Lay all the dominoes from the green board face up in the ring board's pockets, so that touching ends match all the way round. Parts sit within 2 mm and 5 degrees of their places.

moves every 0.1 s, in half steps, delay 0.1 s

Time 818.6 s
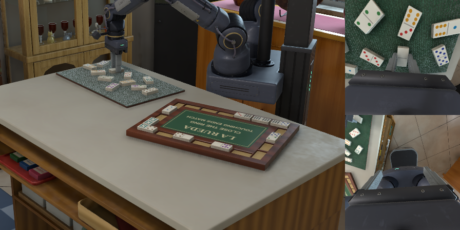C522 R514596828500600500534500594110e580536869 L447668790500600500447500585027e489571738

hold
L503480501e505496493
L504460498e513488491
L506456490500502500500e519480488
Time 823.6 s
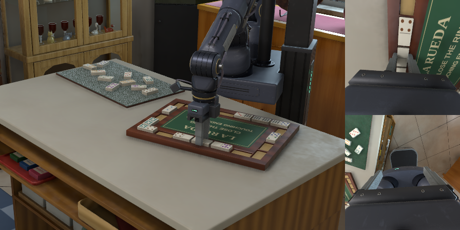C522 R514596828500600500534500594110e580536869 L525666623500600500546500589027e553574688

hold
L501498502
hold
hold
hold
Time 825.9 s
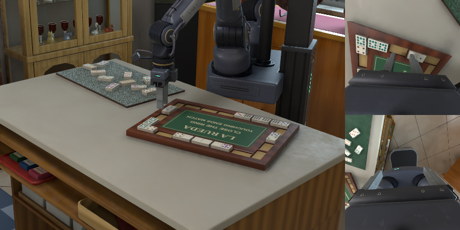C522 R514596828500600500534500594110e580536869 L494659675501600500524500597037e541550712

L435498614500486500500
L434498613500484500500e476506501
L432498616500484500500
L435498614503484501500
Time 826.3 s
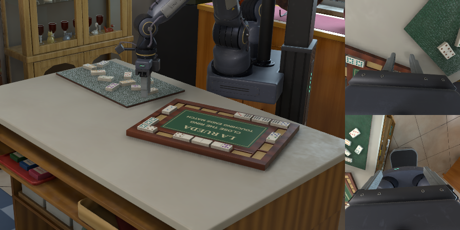C522 R514596828500600500534500594110e580536869 L477659702501600499512501599037e535550716

L434498617503486501500
L434498617501486502500
L433498615500484500500
L433498615500484500500
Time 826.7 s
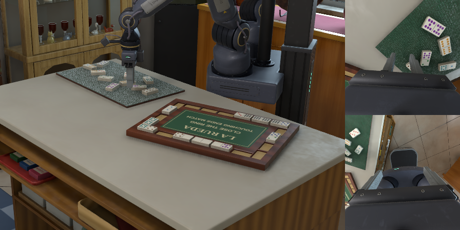C522 R514596828500600500534500594110e580536869 L465659723500600500503500600037e526552716

L435498614500484500500
L436498616501486502500e424538523
L437498613501486502500e423540530
L438498611501486502500e423540542
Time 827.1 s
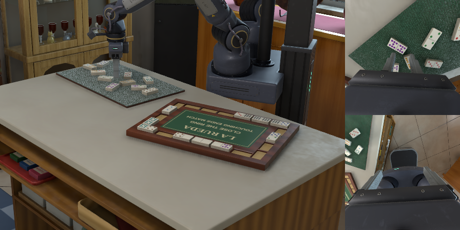C522 R514596828500600500534500594110e580536869 L450659748501600500492500600037e510559720

L438500606500486500500
L446504595500488500500
L454508582501490502500
L465512563501492502500
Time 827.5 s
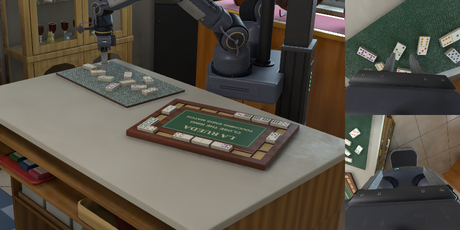C522 R514596828500600500534500594110e580536869 L437659770501600500482500598037e495568730

L476514546501494502500
L482514532501496502500
L490512516
L497508511500498500500
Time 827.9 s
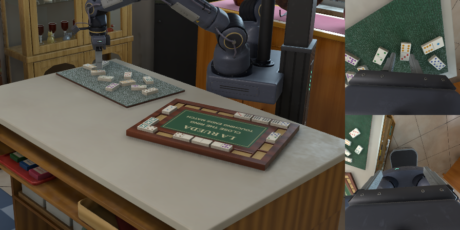C522 R514596828500600500534500594110e581536869 L430662780501600500477500597037e488573737

hold
hold
hold
hold
hold
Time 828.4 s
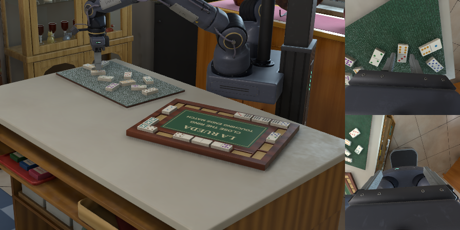C522 R514596828500600500534500594110e581536869 L430664782501600500476500597037e487574738

L502500499
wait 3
L503508501
L503520501
L504522500
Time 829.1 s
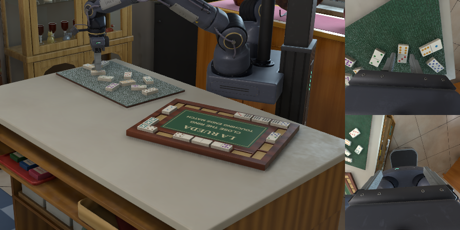C522 R514596828500600500534500594110e580536869 L430664781501600500476500597037e487574738

L503516501
L503508501
hold
hold
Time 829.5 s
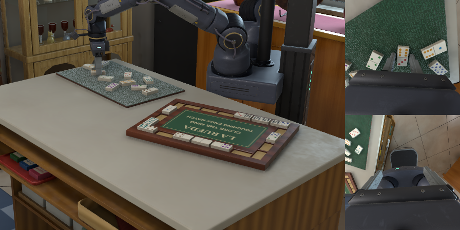C522 R514596828500600500534500594110e580536869 L430669782501600500476500597037e486576738

L500498500501500502478
hold
hold
L503498501
hold
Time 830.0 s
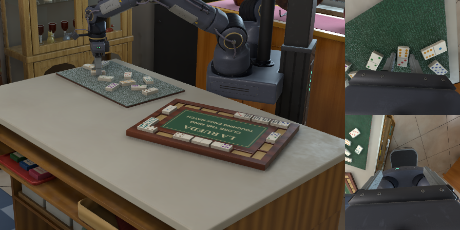C522 R514596828500600500534500594110e581536869 L430669781500600501476499597037e486576738

hold
hold
hold
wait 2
L503478501
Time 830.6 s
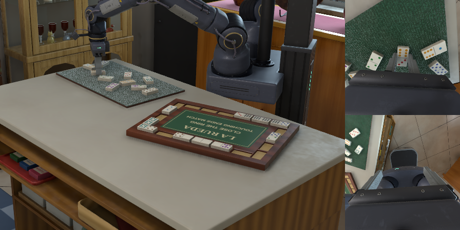C522 R514596828500600500534500594110e581536869 L430669781500600501476499597027e486576738

L504460500e509488495
L511454495498502501500e514484488
L519466484499504498500e517482485
L533476472500506500500
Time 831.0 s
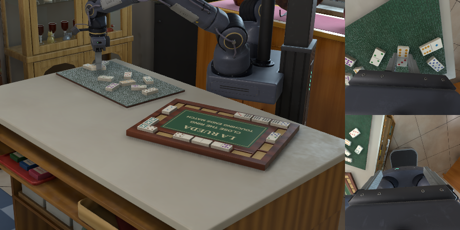C522 R514596828500600500534500594110e581536869 L431663781500600500477500597027e488573737

L548484457500508500500
L566488441500512500500
L579492430500516500500
L590496422500518500500
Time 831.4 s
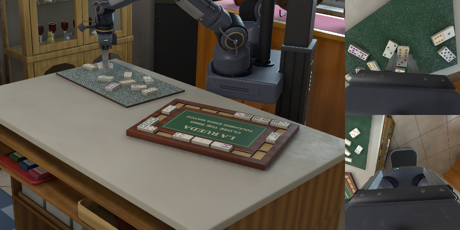C522 R514596828500600500534500594110e580536869 L442659770500600500484500599027e500563728

L596498415499520498500e584456454
L598498411499520498500e591456462
L597498414499518498500
L599498413500518500500
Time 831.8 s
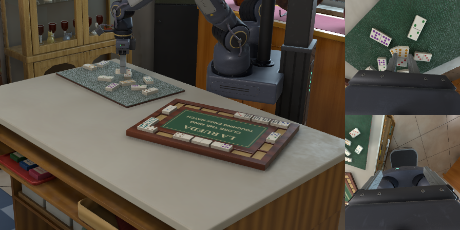C522 R514596828500600500534500594110e580536869 L462659752500600500499500600027e520553720

L597498414500518500500
L596498415499520498500
L597498414499520498500
L597498414499520498500
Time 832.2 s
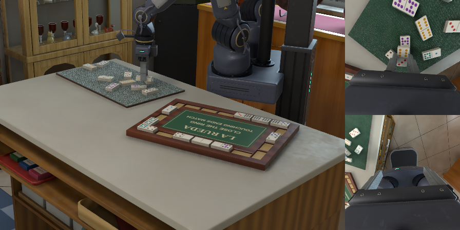C522 R514596828500600500534500594110e580536869 L480659736500600500511500599027e534545723

L597498414500520500500
L597498414500520500500
L596498415500520500500
L595498413497520499500
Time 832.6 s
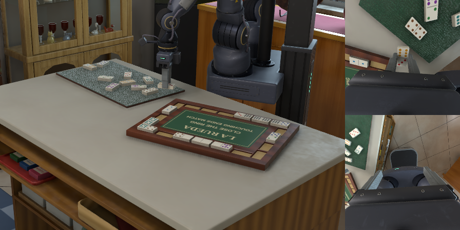C522 R514596828500600500534500594110e580536869 L500659718500600501524499597027e546539734

L596498412497520499500
L591498419499520498500
L582502428499518498500
L572506438499514498500
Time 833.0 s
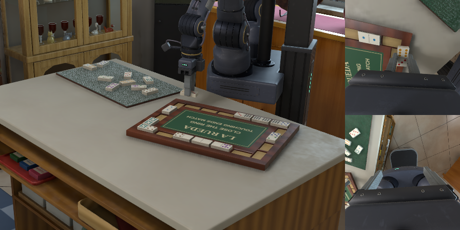C522 R514596828500600500534500594110e580536869 L522659698500600500539500592027e547538737

L555508449500512500500
L538510465500510500500
L527510477
L516508487
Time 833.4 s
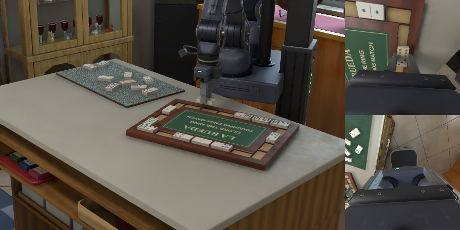C522 R514596828500600500534500594110e580536869 L533661689500600501546499589027e545539733

L508506494498502501500
hold
L504500503
hold
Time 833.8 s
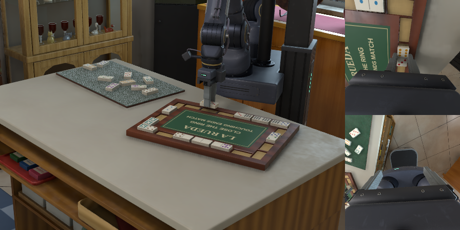C522 R514596828500600500534500594110e580536869 L534662687500600500547500588027e545540732

hold
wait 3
L498498501
hold
hold
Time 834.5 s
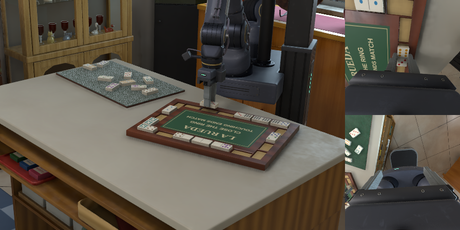C522 R514596828500600500534500594110e580536869 L534662687500600500546500589027e545540732

hold
L504510503
L504520503
L503520501
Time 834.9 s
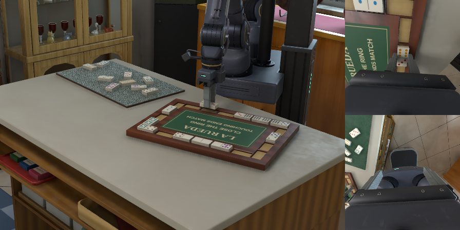C522 R514596828500600500534500594110e580536869 L534664687500600500547500588027e544541730

L500512500
L501508502
L501506502
hold
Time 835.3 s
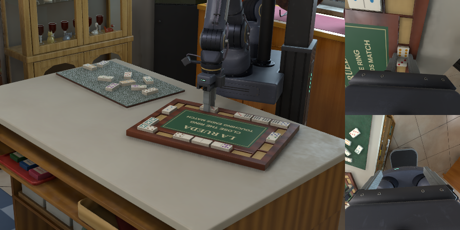C522 R514596828500600500534500594110e580536869 L534667687500600500547500588027e544541728

hold
L503500501500500500510
L503498501
hold
hold
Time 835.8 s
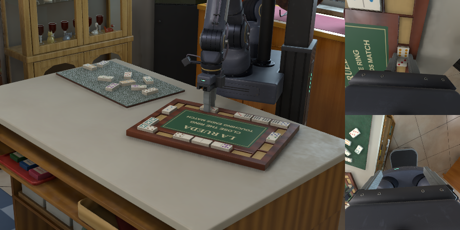C522 R514596828500600500534500594110e580536869 L534667687500600500547500589034e543541727

hold
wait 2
L501484502
L499470503
L493466508
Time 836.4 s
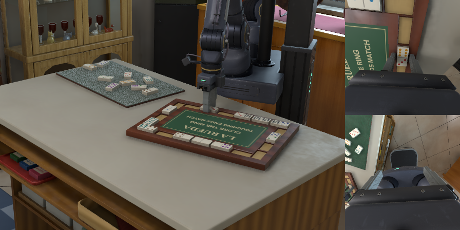C522 R514596828500600500534500594110e580536869 L534666687500600500547500589037e544541728

L484472517
L470480533500502500500
L455486548500504500500
L438490563500504500500
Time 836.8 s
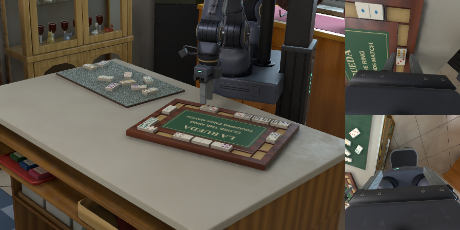C522 R514596828500600500534500594110e580536869 L530660691500600500547500588037e546538735

L423494578500504500500
L412496588500506500500
L406498593501506502500
L405500594501506502500
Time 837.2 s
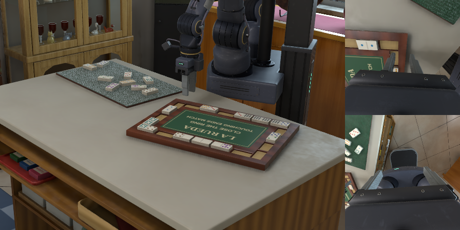C522 R514596828500600500534500594110e580536869 L514659706501600499550500586037e548537738

L405500596503506501500
L405498596503506501500
L404498597501506502500e449530441
L405500596500504500500e434540437
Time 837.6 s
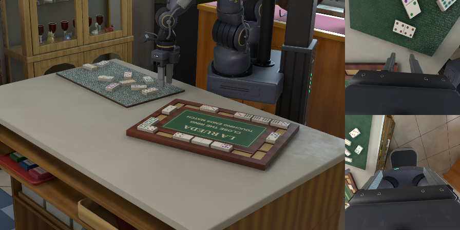C522 R514596828500600500534500594110e580536869 L494659726501600500554500584037e544540731

L406500593501504502500e418548446
L405500596501506502500
L404498597501506502500
L405498596500506500500
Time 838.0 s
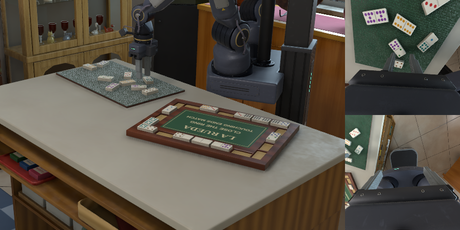C522 R514596828500600500534500594110e580536869 L474659746500600500558500582037e527549720

L405498596500506500500
L408500592501506502500
L406498593501506502500e407560539
L405498596501506502500e409564551
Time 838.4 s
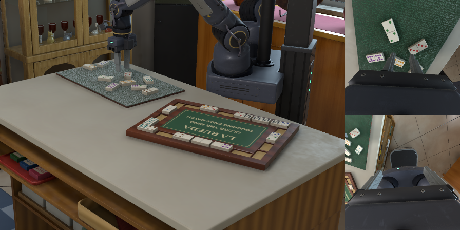C522 R514596828500600500534500594110e580536869 L453659765501600500561500579037e505561723

L408500592501506502500e418562563
L414500587e428556571
L421504579501504502500e438556572
L435508565501504502500e451552566
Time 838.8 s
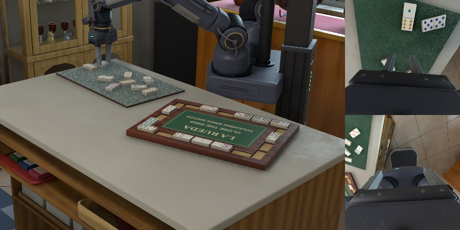C522 R514596828500600500534500594110e581536869 L433659785501600500564499577037e488574736

L450512551501504502500e461546556
L463514537
L474514524499502503500
L487512514
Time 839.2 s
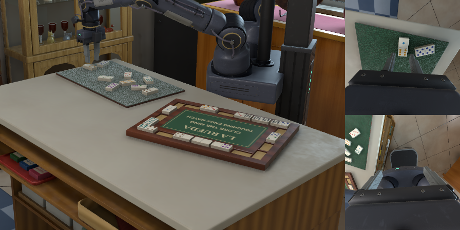C522 R514596828500600500534500594110e581536869 L421662796501600500566499575037e479583748

L495508507
hold
L501498502500500500500
hold
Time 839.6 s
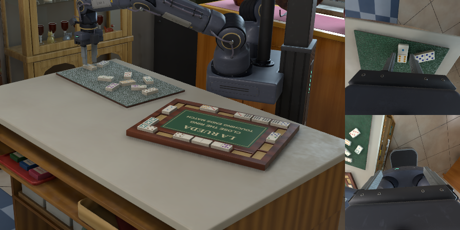C522 R514596828500600500534500594110e581536869 L419664798500600500567500574037e478586750

hold
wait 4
L504498498
hold
hold
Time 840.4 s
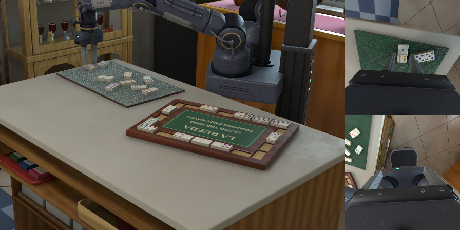C522 R514596828500600500534500594110e581536869 L419664798500600500567500574037e478586750

hold
L501510502
L502520504
L501524502
L503518501
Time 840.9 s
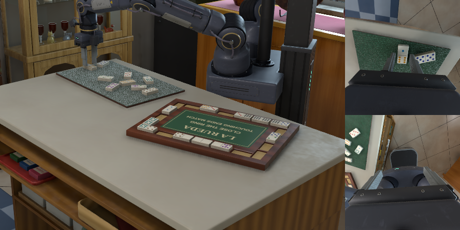C522 R514596828500600500534500594110e581536869 L419666798500600500567500574037e477587751

hold
hold
L502498499
L502500499500500500478
hold
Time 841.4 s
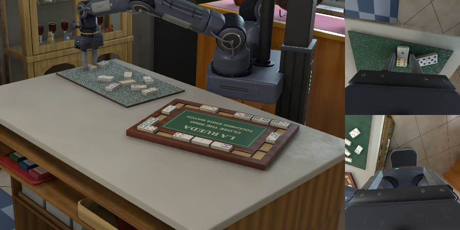C522 R514596828500600500534500594110e581536869 L419668799500600500567500574037e477588751

hold
hold
hold
hold
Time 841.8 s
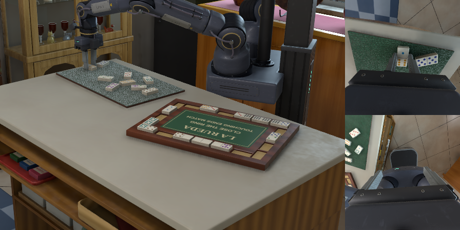C522 R514596828500600500534500594110e581536869 L419669798500600500567500574027e477588751

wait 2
L503478501
L503458501
L510454493500496500500
L519466481500490500500
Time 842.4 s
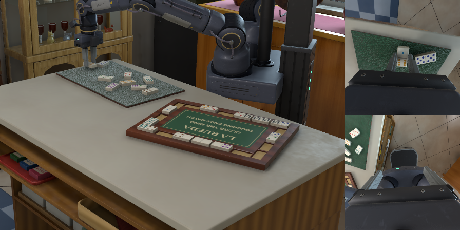C522 R514596828500600500534500594110e581536869 L419665798500600500567500574027e478586751

L533476463500482500500
L544482450500474500500e529464447
L563488429500464500500
L576492416500458500500
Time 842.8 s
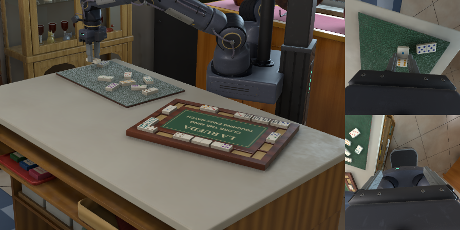C522 R514596828500600500534500594110e581536869 L427659790500600500554500584027e485576739

L585496402500452500500
L591496397501448497500
L594498395501446497500
L595498392499446498500
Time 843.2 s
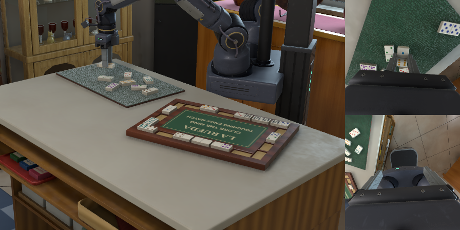C522 R514596828500600500534500594110e580536869 L444659769500600500521500598027e503562727

L594498393500446500500e594446468
L593498396500446500500e594452477
L593498396499446498500
L593498396499446498500
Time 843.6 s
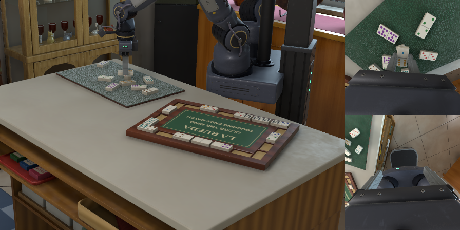C522 R514596828500600500534500594110e580536869 L464659747500600500482500598027e523550722

L593498396500448500500
L594498395500448500500
L594498393499446498500
L591498397499446498500
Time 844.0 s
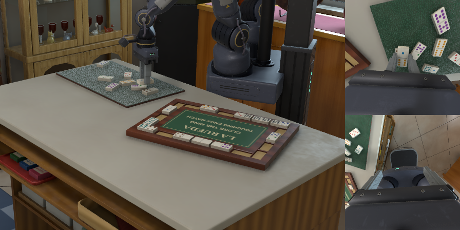C522 R514596828500600500534500594110e580536869 L481659728500600501450499586027e536544725

L586500401500450500500
L580502411500454500500
L566504428497462499500
L553506441497470499500
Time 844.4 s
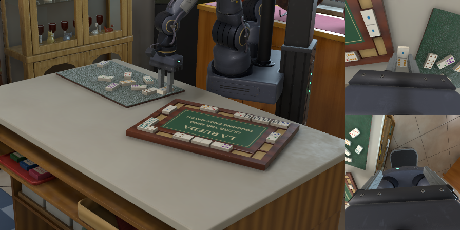C522 R514596828500600500534500594110e580536869 L499659707500600501422499562027e543540730

L539510457499480498500
L526512471500486500500
L515508486500492500500
L510504493500496500500
